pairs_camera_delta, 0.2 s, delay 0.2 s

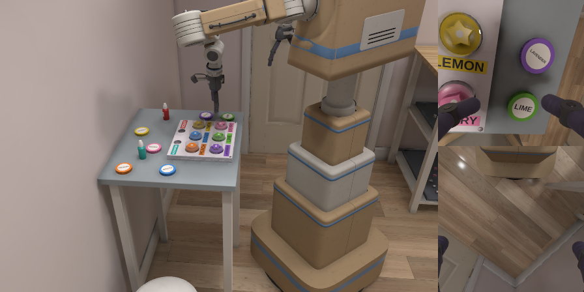R 281 -379 1717, 3 85 53, -84 30 -44, 126, tips 0 -74 146, 0 74 147. L -16 -159 1528, 0 73 68, -12 -68 72, 60, tips 0 38 138, 0 -39 139. Base. Camera 1559, -2 -84 -54

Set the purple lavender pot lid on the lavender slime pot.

R: position x=+0 y=+0 z=+1 index index_x=+0 index_y=+0 index_z=+0 | L: position x=-36 y=+5 z=+67 rotation rx=-9.2 ry=-5.5 rz=-5.3 grip=+1 thumb thumb_x=+0 thumb_y=+1 thumb_z=+0 index index_x=+0 index_y=+0 index_z=+0 | base forward=+0 left=+0 turn_left=+0.0
